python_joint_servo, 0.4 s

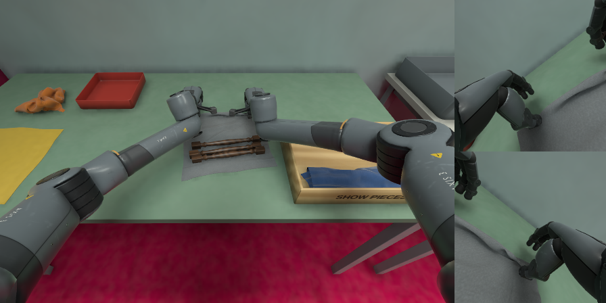R joints 72 35 -93 66 14 -39 99, 796 -84 29, 40 1 -92, 92 0 40, 48, tips 17 15 124, 27 79 125, 6 79 125, -15 79 121. L joints 52 28 -55 62 4 -42 69, 803 115 30, 40 -1 -92, -92 -2 -40, 48, tips 17 -14 123, 26 -79 125, 6 -79 125, -16 -80 121. Torso joints 582. Base. Head 0 49. Camera 128 0 535, 66 0 -75, 0 -100 0
right.servo_j([1.257, 0.616, -1.632, 1.144, 0.242, -0.678, 1.727])
right.gripper.move(0.048)
right.move_thumb(0.017, 0.015, 0.124)
right.move_index(0.027, 0.079, 0.125)
right.move_middle(0.006, 0.079, 0.125)
right.move_ring(-0.015, 0.079, 0.121)
left.servo_j([0.911, 0.481, -0.967, 1.084, 0.075, -0.727, 1.202])
left.gripper.move(0.048)
left.move_thumb(0.017, -0.014, 0.123)
left.move_index(0.026, -0.079, 0.125)
left.move_middle(0.006, -0.079, 0.125)
left.move_ring(-0.016, -0.080, 0.121)
torso.move(0.582)
base.move(0.000, 0.000, 0.000)
head.move(0.002, 0.849)

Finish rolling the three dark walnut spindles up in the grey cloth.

right.servo_j([1.284, 0.645, -1.628, 1.193, 0.315, -0.698, 1.675])
right.gripper.move(0.096)
right.move_thumb(0.018, -0.018, 0.120)
right.move_index(0.029, 0.099, 0.125)
right.move_middle(0.006, 0.100, 0.125)
right.move_ring(-0.017, 0.100, 0.121)
left.servo_j([0.922, 0.500, -0.955, 1.135, 0.133, -0.783, 1.165])
left.gripper.move(0.096)
left.move_thumb(0.017, 0.018, 0.121)
left.move_index(0.028, -0.100, 0.125)
left.move_middle(0.006, -0.100, 0.125)
left.move_ring(-0.017, -0.100, 0.121)
head.move(0.003, 0.848)
